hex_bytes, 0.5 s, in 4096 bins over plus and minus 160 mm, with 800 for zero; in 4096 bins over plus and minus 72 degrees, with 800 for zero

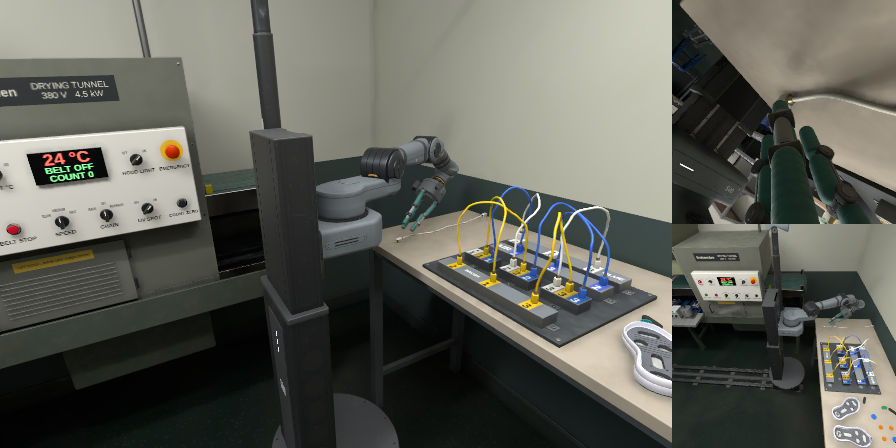R 245 483 1293, -61 56 -56, 41 83 38, 30. Base. Camera 1385, -2 34 94, 100 5 0

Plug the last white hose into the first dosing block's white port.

7FD7C29678097E27F8CAA800800800
